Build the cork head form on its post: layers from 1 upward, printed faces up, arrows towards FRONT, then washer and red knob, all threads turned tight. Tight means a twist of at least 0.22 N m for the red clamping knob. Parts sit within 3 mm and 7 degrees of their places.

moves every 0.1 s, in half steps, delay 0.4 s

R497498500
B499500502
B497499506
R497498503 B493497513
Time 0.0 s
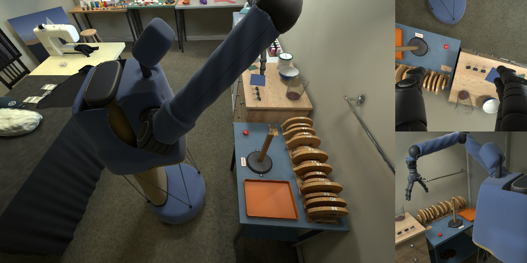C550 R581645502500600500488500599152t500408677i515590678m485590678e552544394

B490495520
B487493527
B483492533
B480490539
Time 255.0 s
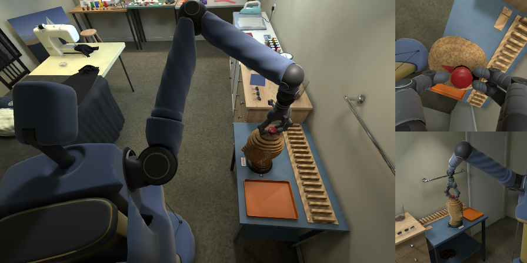C550 R589687407500600500596500528046t500465658i515534660m485534660e494564448

R497496497500510500500t500500501i500499500m500499500
R497496497500520500500t500504499i500496499m500497499
R498496499500548500500t500499500i500501500m500495500
R498498499500578500500m500496500e509482484
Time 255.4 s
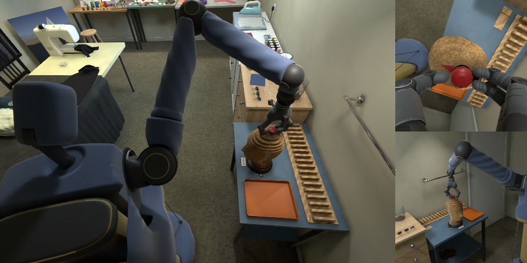C550 R589687407500600500597500526045t500465658i515533660m485533660e494564448

R498498499501594498500m500496501
R497498497501600498500t500502500i500499500m500500499
R497496497500602500500t500505499i500496499m500497499e508478478
R498498499500602500500t500508497i500494498m500495497
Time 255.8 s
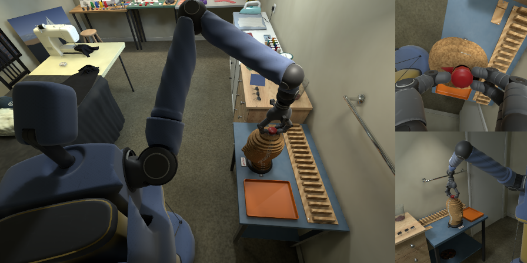C550 R589687407500600500600500501037t500469658i515529660m485527660e493561446

R498498499500602500500m500494498
R498496499500602500500t500507497i500494498m500493498e510476477
R500496497500602500500t500506498
R500496497500602500500
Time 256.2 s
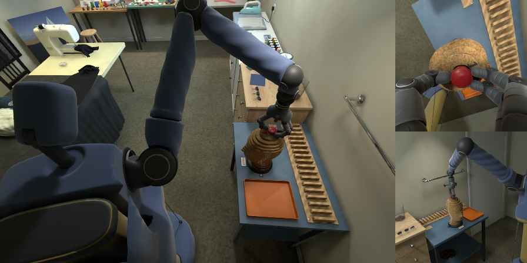C550 R589687407500600500576500435035t500470659i515528660m485527660e493556441

R500496497500602500500e511476475
R500498497500602500500
R498498496500602500500e514476472
R498498496498600499500
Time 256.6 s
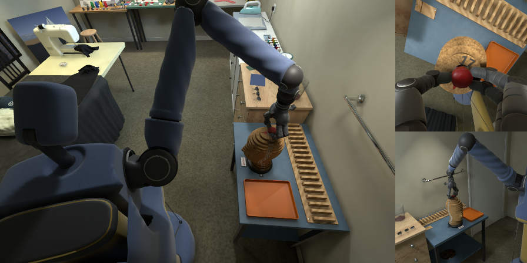C550 R589687407500600500512500401032t500471658i515527659m485526660e494550436

R498498496498602499500e512476471
R498498496500602500500
R498498496500602500500
R498498496500602500500
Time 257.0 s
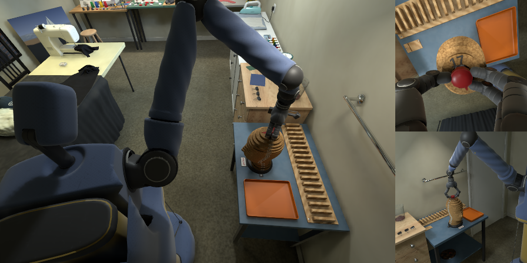C550 R589687407500600500442500419032t500471658i515527659m485526660e495544430

R498498496500602500500e518478468
R498498496500602500500
R497498495500602500500e520478465
R497498495500602500500
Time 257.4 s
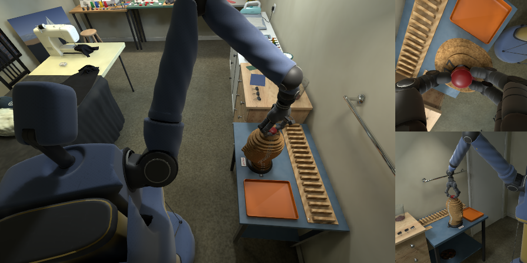C550 R590687407500600499402500479032t500471658i515526659m485526660e497539423

R495498496500602500500e522482463
R495498496500602500500
R495498496500600500500e522484463
R495498496500600500500
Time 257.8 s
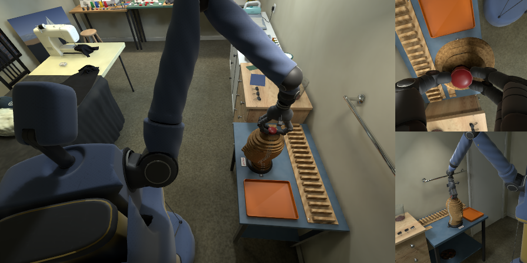C550 R590687407499600500414500550032t500471658i515526659m485526660e499533415

R495498496500602500500e523484462
R495500496500602500500
R494500498500600500500e525488463
R494498498500596500500
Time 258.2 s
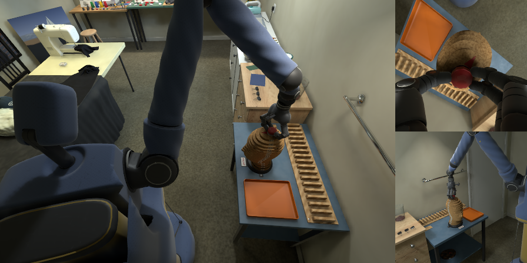C550 R590687406499600500470500595032t500471658i515526659m485526660e501528407

R496498499500572500500
R496500499498534499500
R496498499498508499500
hold
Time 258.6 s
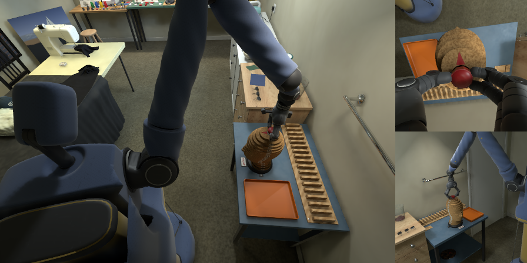C550 R589687406499600500541500591032t500472658i515527659m485526660e504524398

R500498497500500500500i500496499m500494497
hold
R497496497
hold
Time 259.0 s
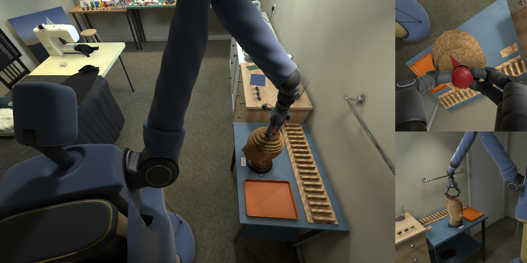C550 R589687406500600500562500578032t500472658i515527659m485526660e504524397

hold
hold
hold
hold
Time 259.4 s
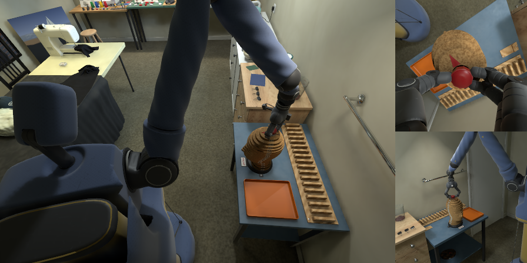C550 R589687406500600500562500578032t500472658i515527659m485526659e504524398

hold
R497498497500502500500t500504498i500497499m500496498
Rt500501500i500499500m500499500
R497500497501490498500t500499500i500501500m500501500
R497500497501472498500t500497500i500502500m500502500
R497498497500444500500t500496500i500504500m500503500
R498498499500418500500t500495501i500505500m500505500
R498498499500404500500t500496500i500505500m500505500e502522537
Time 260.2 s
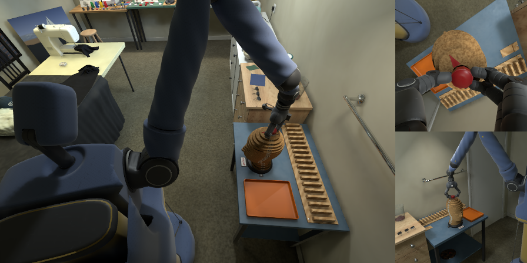C550 R589687406500600500563500578033t500471658i515528660m485527659e504524398

R500496497500400500500i500503500
R500496497502398501500t500499500m500502501
R500496497502398501500
R500498497500398500500e501528541
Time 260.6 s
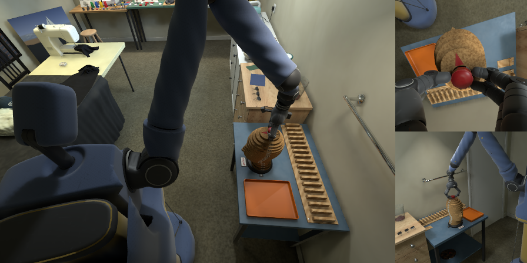C550 R589688406500600500522500597042t500467659i515532660m485531659e502527404

R498498499500398500500
R500496497500400500500
R500496497501400498500
R498498499501398498500e502528534
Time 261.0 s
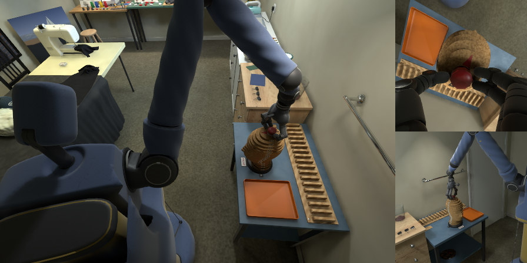C550 R589687406499600500451500587046t500465659i515534660m485534660e500531413

R497498497500398500500
R498496496500398500500
R498496499500398500500
R498496499500398500500e505530531
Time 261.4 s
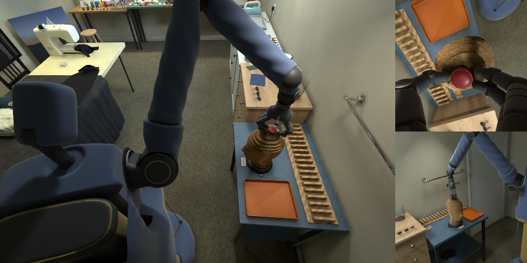C550 R590688407500600500405500531046t500465659i515534660m485534660e497537421

R498496499502398501500
R497498497502398501500
R497498497500400500500e504534532
R497496497500400500500
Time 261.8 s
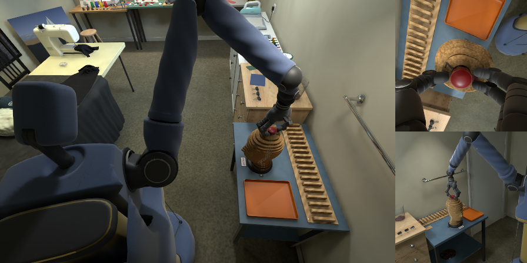C550 R590688407500600499409500459046t500465659i515534660m485534660e495542428

R497496497500400500500
R497498497500398500500e507532525
R498498496500398500500
R498496496502398501500
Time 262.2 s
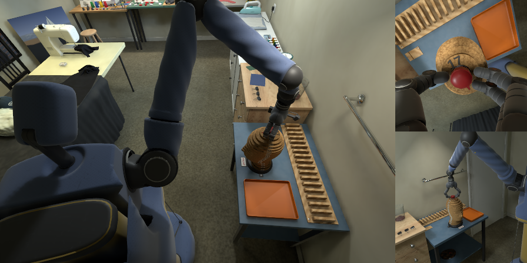C550 R589688407500600499460500408046t500465659i515534660m485534660e494548434

R497496497502398501500e510530522
R497496497500398500500
R498496496501400498500
R498498496500400500500e513530519
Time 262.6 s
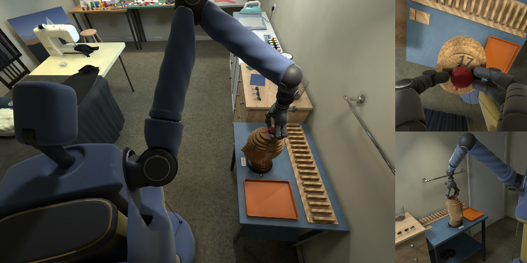C550 R589688407500600499532499405046t500465659i515534660m485534660e493554440

R498498496500398500500
R498496496500400500500
R498496496502402501500e512528516
R500498497502428501500
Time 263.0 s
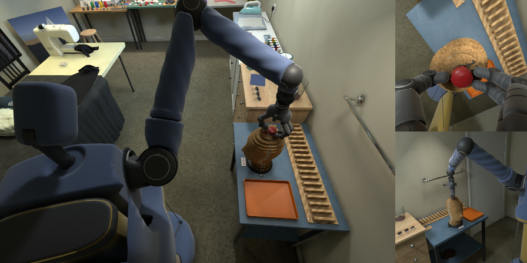C550 R589687407501600500587499451046t500465659i515534660m485534660e493560445

R500498497500466500500
hold
hold
R497496497
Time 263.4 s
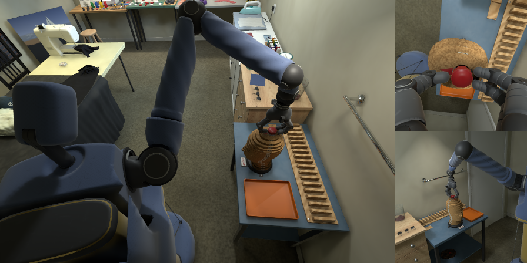C550 R589688406500600500598500520046t500465659i515534660m485534660e494565448

Rt500499500m500499500
R497496497500502500500t500508500i500491501m500490500
R497496497500504500500t500500501i500499500m500499499
R498498499500508500500t500505498i500495499m500495498
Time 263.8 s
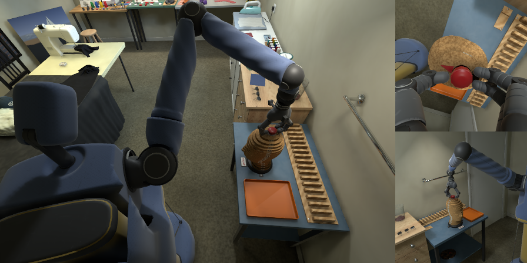C550 R589688406500600500596500528046t500465659i515534660m485534660e494565448

R500498497500514500500t500504500i500495500m500499500
R500496497500536500500i500495500m500500501
R497496497500566500500t500499501i500500501m500501501e508482485
R497498497501590498500t500502498i500498498m500498499
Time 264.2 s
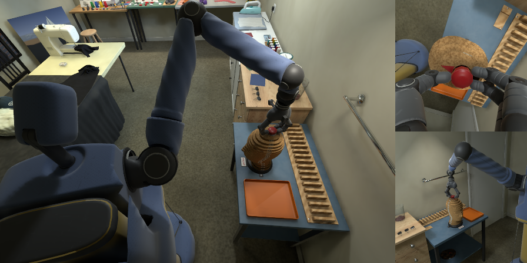C550 R589688407500600500597500525040t500468659i515530660m485530660e493565448

R498498499501598498500t500505497i500495498m500495498
R500498497500600500500t500508496i500493497m500493497e509478481
R498496499500600500500
R500496497500602500500t500509497i500492498m500494499
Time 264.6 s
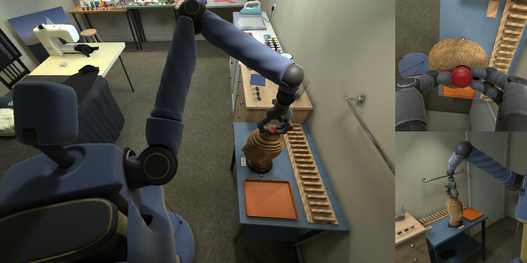C550 R589687407500600500598500482036t500470659i515529660m485529660e493561446

R500496497500602500500e510476477
R500496497500602500500
R500498497501600498500i500492497m500495498
R500498497500600500500e513478476
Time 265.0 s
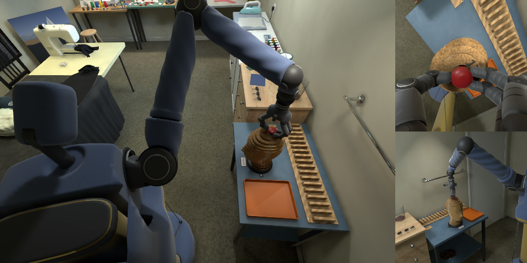C550 R589688407500600500562500421033t500471658i515527660m485526659e493556442

R500498497500600500500
R498498496500602500500e514476472
R498498496500602500500
R498498496500600500500e515476471
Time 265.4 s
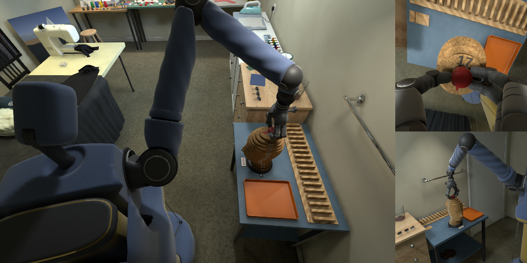C550 R589688407500600500493500400032t500471658i515527660m485525659e494550436

R498498496500600500500
R498498496500602500500
R497498495500600500500e516480469
R497498495500598500500
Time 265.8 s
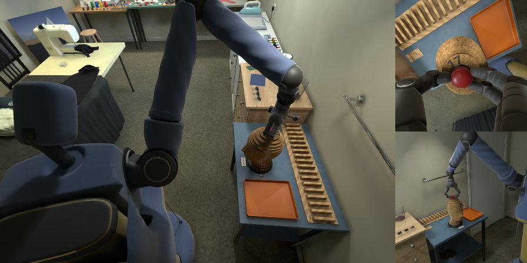C550 R589688407500600500428500430032t500471658i515527660m485525659e495544430

R497498495500592500500
R497498495500580500500e517484475
R495498496500568500500
R495498496500564500500
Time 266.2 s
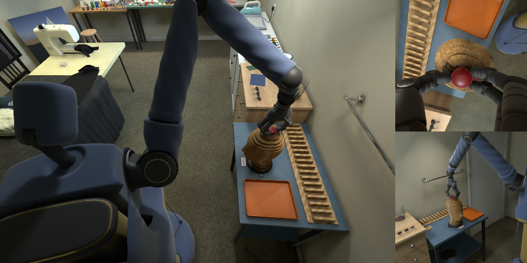C550 R590688407500600500400500495032t500471658i515527660m485525659e497539423

R495498496500564500500e517490480
R495498496500562500500
R495498496500562500500
R495500496500564500500e518492476
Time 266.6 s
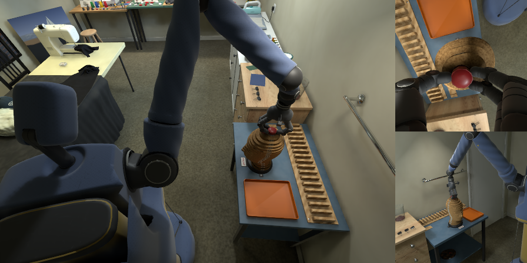C550 R590688407500600500412500547032t500471658i515527660m485525659e498535418

R495500496500564500500
R495498496500562500500
R494498498500562500500
R494500498500562500500
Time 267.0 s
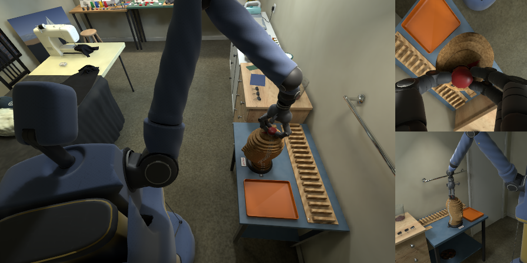C550 R590688406499600500442500581032t500471658i515527660m485525659e500532413

R494500498500562500500e520490475
R494498498500564500500
R494498498501560498500
R498496499500494500500
